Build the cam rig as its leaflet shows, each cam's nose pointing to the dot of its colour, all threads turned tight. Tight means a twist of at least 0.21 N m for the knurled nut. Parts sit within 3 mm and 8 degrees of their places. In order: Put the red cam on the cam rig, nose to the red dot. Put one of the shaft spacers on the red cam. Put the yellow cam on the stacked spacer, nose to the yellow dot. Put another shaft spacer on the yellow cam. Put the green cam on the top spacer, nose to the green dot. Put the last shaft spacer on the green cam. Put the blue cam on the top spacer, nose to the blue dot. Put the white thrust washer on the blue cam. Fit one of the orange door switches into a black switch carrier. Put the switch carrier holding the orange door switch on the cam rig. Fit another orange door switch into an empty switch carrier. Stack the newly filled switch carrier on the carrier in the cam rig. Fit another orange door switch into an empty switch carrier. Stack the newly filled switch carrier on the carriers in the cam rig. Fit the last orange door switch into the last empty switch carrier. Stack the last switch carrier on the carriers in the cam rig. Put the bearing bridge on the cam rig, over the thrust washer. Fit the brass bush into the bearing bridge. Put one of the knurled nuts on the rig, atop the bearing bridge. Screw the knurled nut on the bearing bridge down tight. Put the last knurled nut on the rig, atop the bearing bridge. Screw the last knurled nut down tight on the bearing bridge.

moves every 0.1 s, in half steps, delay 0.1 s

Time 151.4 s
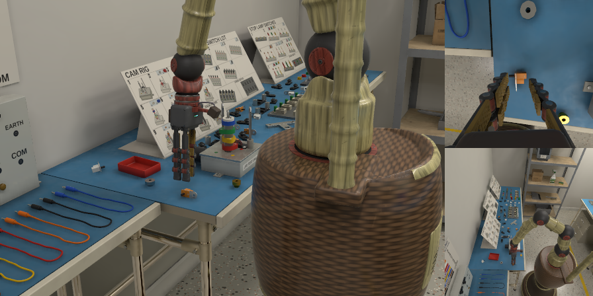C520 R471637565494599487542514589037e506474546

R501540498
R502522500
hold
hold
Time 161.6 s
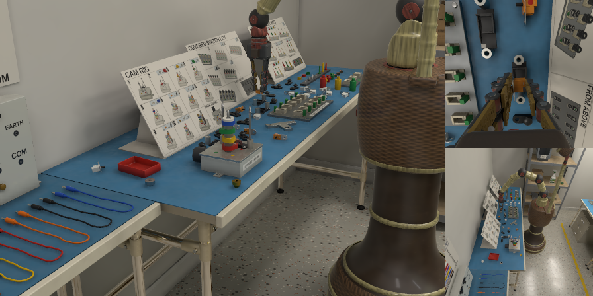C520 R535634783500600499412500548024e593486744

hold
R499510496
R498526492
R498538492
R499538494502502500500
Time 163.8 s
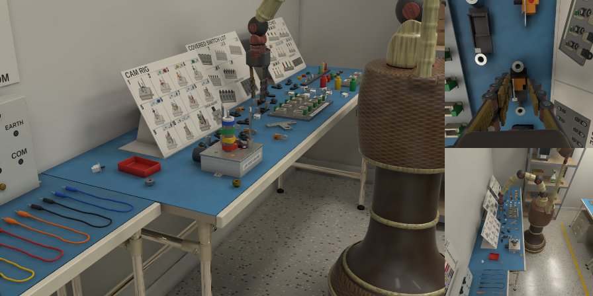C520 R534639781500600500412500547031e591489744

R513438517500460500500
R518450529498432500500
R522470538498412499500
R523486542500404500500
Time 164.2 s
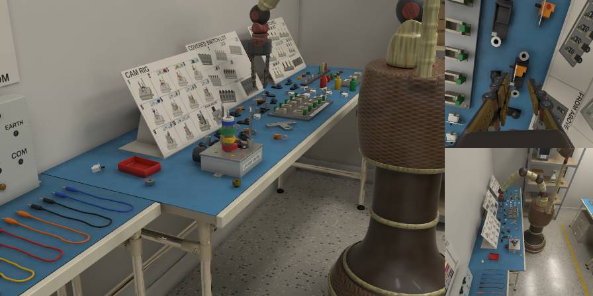C520 R537628787500600500400500508031e596483745

R525502541500404500500
R522512536500412500500
R516538523500438500500
R509562512500466502500
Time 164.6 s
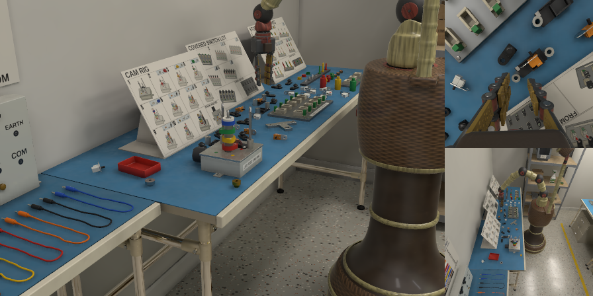C520 R540632794500600500413500451031e597486749

R506572500500486500500
R502558500
R501536498
R501518498
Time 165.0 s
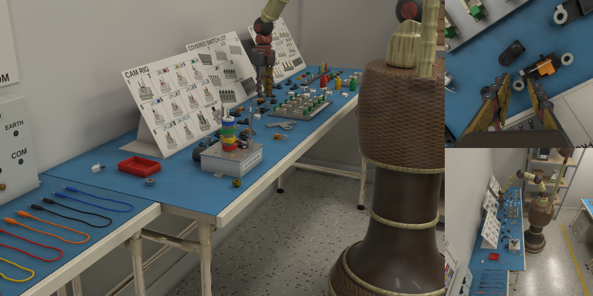C520 R541645795501600499416500445031e593494753

hold
hold
hold
R502498500
R502498500500500500478
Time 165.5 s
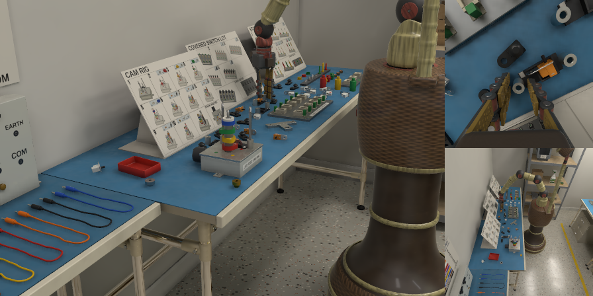C520 R541646794500600500416500445031e593495753

hold
hold
hold
hold
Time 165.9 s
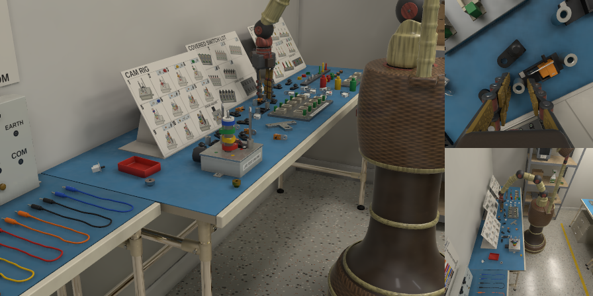C520 R541646795500600500416500445026e593495753

hold
hold
hold
hold
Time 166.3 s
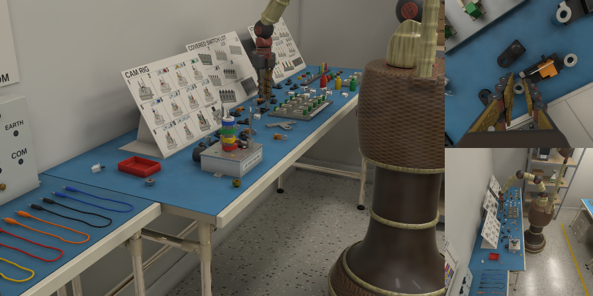C520 R541646795500600500416500445018e593495753

hold
R501494498
R501484498
R502470500
R500446500
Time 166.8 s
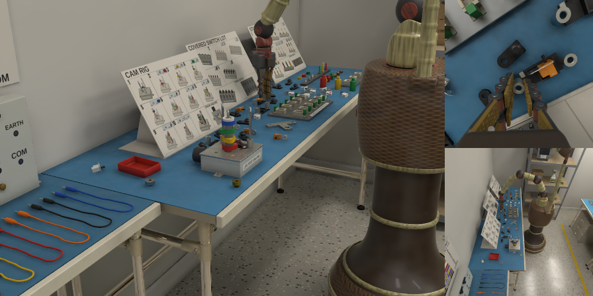C520 R541644794500600500416500445018e594493752

R501426498
R500420485500504500500
R498428469500508500500
R492442438500516500500
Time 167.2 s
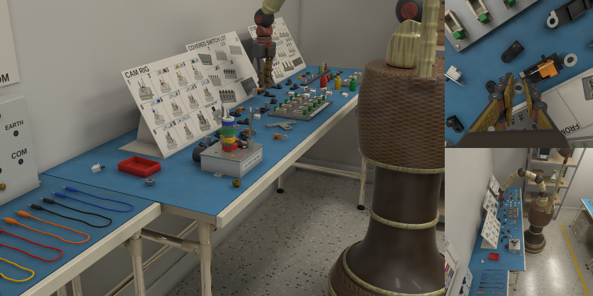C520 R541631793500600500415500447018e598483747

R486454406500522500500
R484462380500528498500
R483466370498532499500
R483468368498534499500
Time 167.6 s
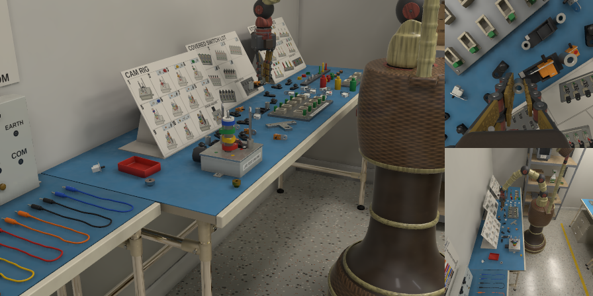C520 R538622773500600501408500462018e600475734

R485470370498534500500
R485470370498534500500
R485472370498534500500
R483472370498534499500
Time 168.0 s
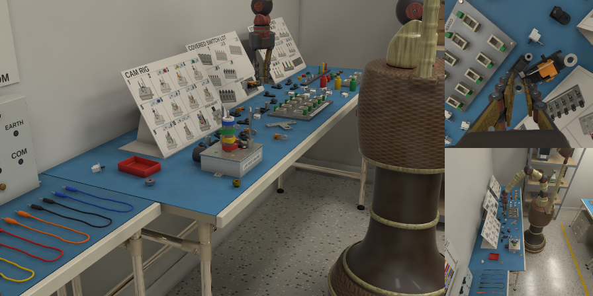C520 R534616746500600501401500485017e601469719

R483474370498532499500
R483472370498532500500
R485474370498534500500
R485472370496534501500
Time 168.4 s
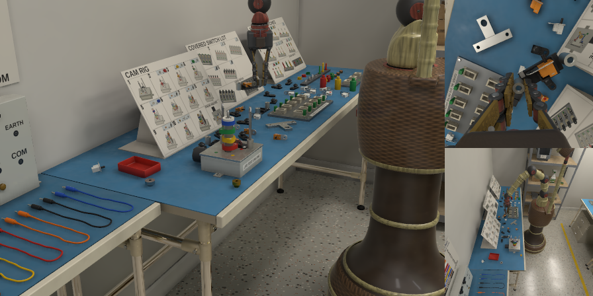C520 R530612719500600501400500508017e602466706

R483472370496534501500
R481470371498534500500
R483472370498534500500
R483472370498532500500
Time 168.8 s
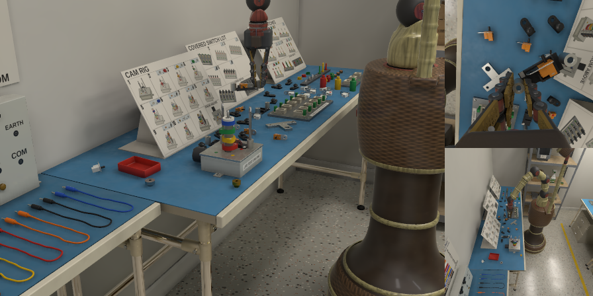C520 R527606692500600501405500532017e602464694

R483472370498532500500
R481472371498534500500
R483474370498534500500
R483472370498534500500
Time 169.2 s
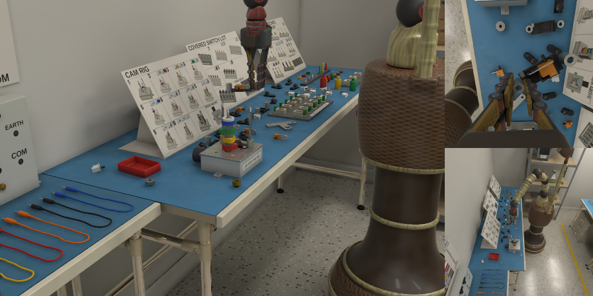C520 R523602666500600501415500553017e601465682

R483472368498534500500
R483476368499532502500
R483482370499532502500
R485492376498532500500
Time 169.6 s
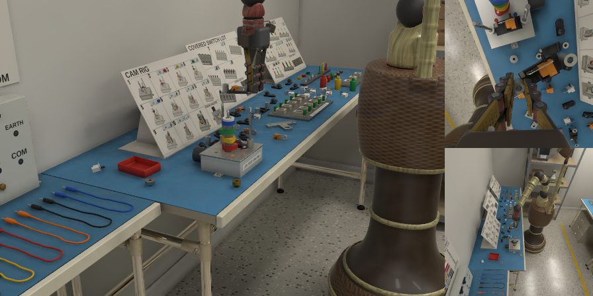C520 R519597639500600501430499571018e599469670

R485500386496530501500
R489504416496522501500
R492502446499514502500
R498500478
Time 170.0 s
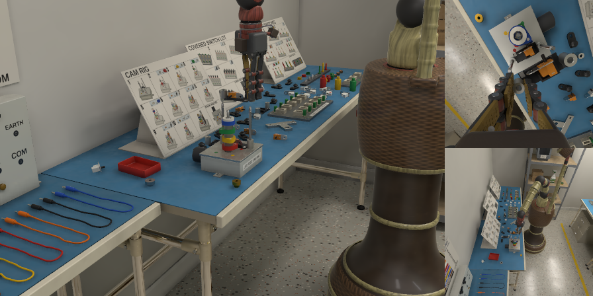C520 R516598618500600500444500583017e596475661

hold
R502496501498500500500
R502496501
hold
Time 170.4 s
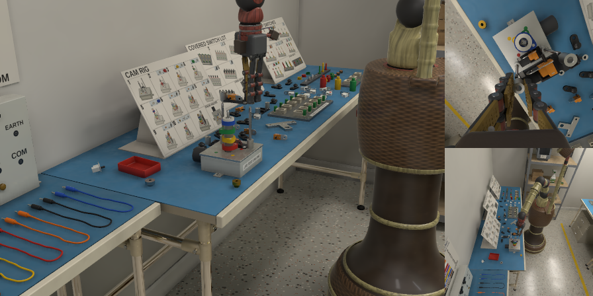C520 R516598616500600500446500584017e596475661

hold
R501500496
R499504494
R498510492500502502500
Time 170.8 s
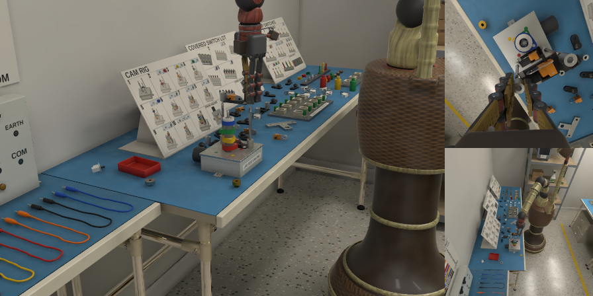C520 R516598615500600500446500584018e595476660

R499516494
R501534496
R502552500
R502566501
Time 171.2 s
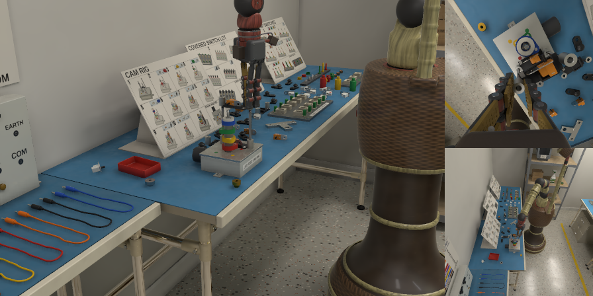C520 R515604614499600500447499585017e592480658

R502570501
R502572500
R502568500
R502550501
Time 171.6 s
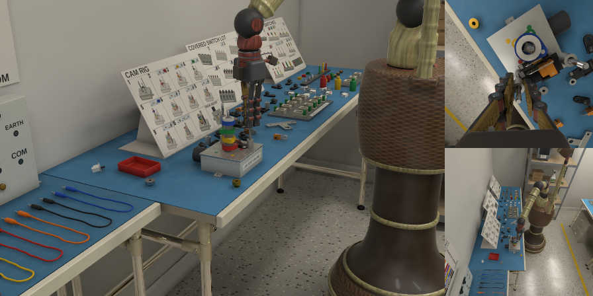C520 R515620614500600500447499585018e588488655

R502528501
R502510501
hold
hold
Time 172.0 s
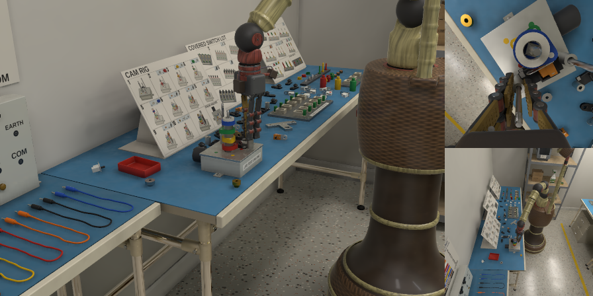C520 R515625614499600500447500584018e587490655

R502496501
hold
hold
hold
hold
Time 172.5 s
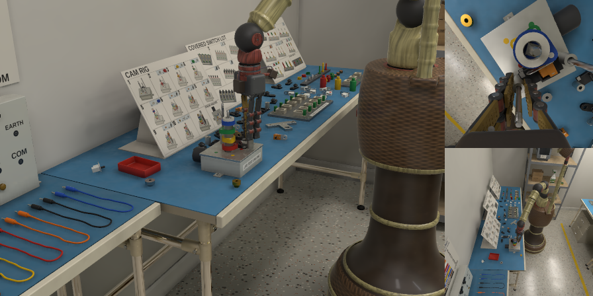C520 R515625614499600500447500584017e587490655

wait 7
R502496501500500500510
hold
hold
hold
hold
hold
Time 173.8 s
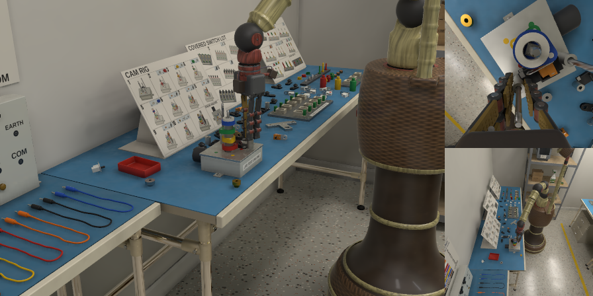C520 R515625614499600500447500585026e586490655

hold
hold
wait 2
R502486501500500500509
R502474501
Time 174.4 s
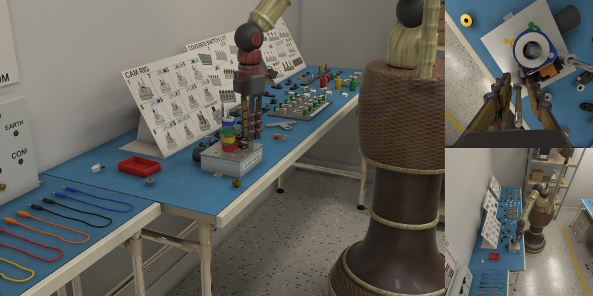C520 R515625614500600500447500584028e587489655

R502448500
R502426501
R502406500
R502404501
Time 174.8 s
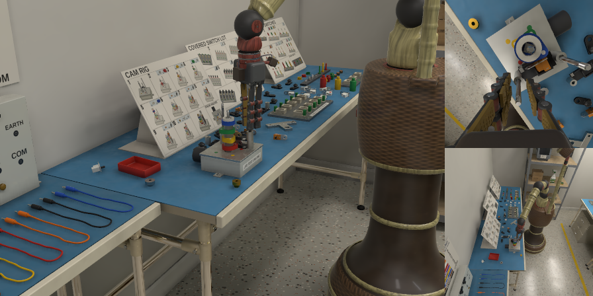C520 R515612614499600500447500584028e591482657

R506418509500504500500
R511436520500508498500
R525460549497520497500
R536478577495532497500
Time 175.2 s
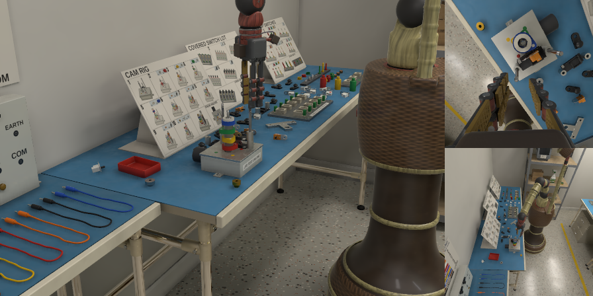C520 R517599618500600499452501588037e596474662

R549506603493542498500
R553528610493546498500
R553556610493546496500
R550576605493544498500
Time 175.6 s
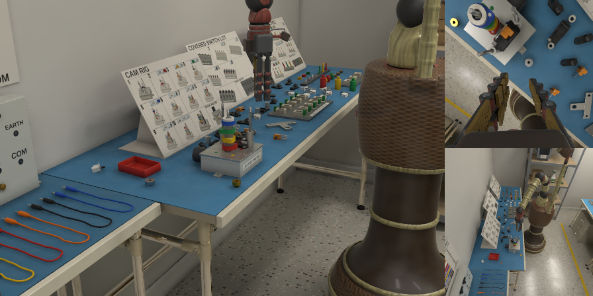C520 R526604640500600493481507598037e601468674

R549588603493542498500
R551590601496542499500
R548588599496542499500
R546582591494538501500
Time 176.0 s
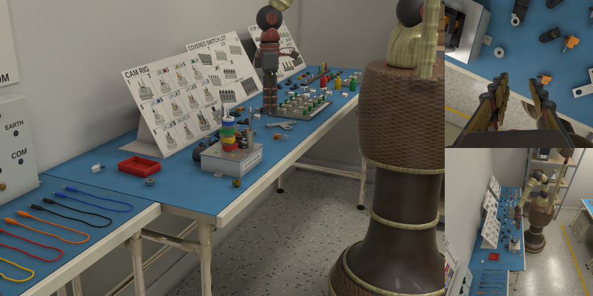C520 R536624661499599488512512599037e599471683

R534560570496528501500
R524536545498518500500
R511514520500508502500
hold
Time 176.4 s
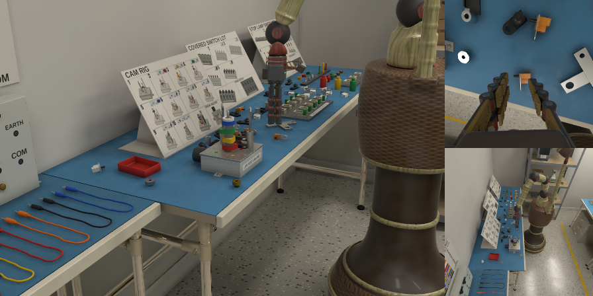C520 R541633671496599486526514595037e596475688

hold
R502496500500500500500
hold
hold
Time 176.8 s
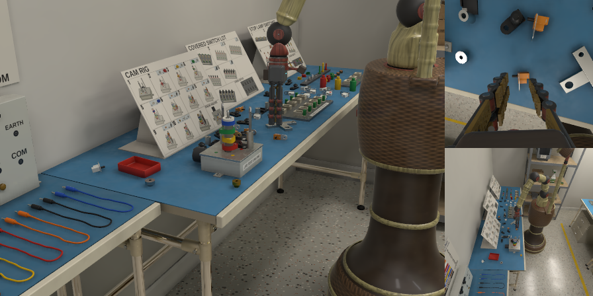C520 R541633671496599486526514595037e596475688

R503510503
R503526505500502500500
R505544505500504500500
R503550505
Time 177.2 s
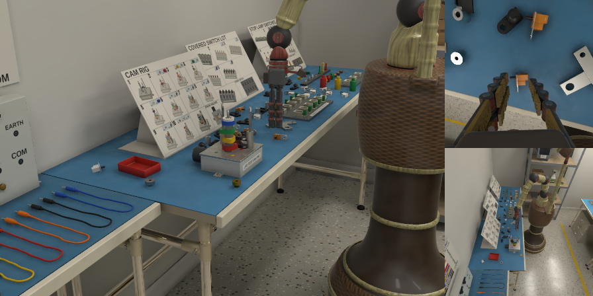C520 R541639672496599486527514595037e593478688

R505540503
R505520503
R502502501
hold
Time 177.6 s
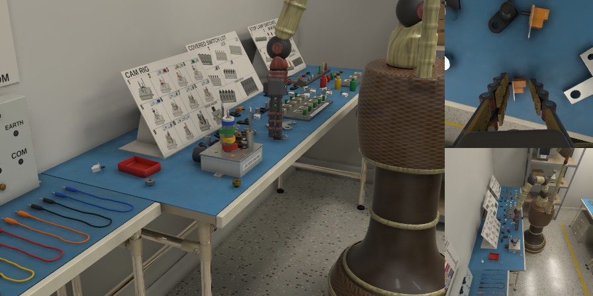C520 R541645672496599486528514595037e591483688

hold
hold
R502498500500500500478
hold
hold
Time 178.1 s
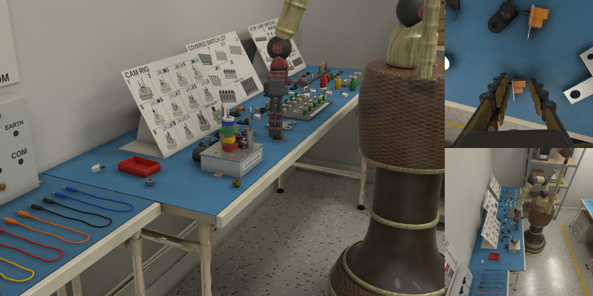C520 R541645672496599487528514595037e591483688

R502496501
hold
hold
hold
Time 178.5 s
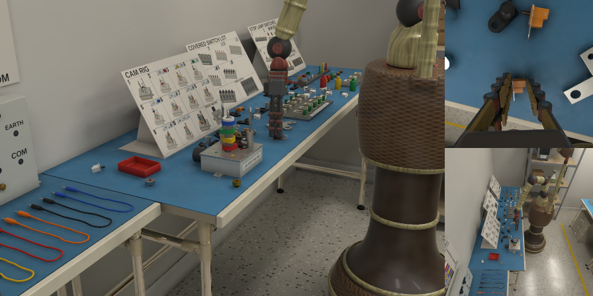C520 R541645672496599487528514595025e591483688

hold
R502494501
R502484501
R502470501
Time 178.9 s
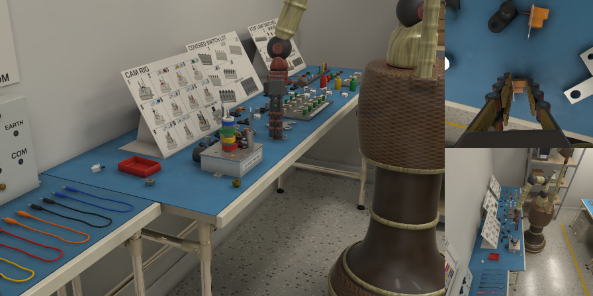C520 R541644672496599487528514595024e591482688

R500448500
R496432499
R471424493502502500500
R442430484505504497500
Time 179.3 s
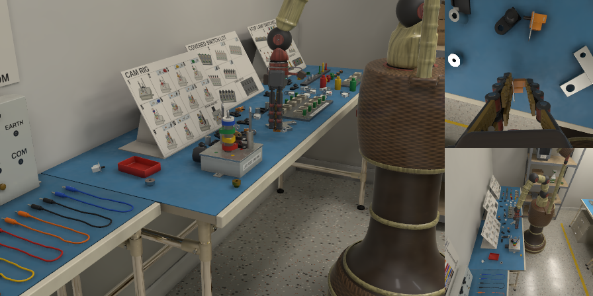C520 R540634672495599486528514595024e596474689

R405442475507506496500
R378456467509508496500
R367476466510510498500
R367498466510508499500
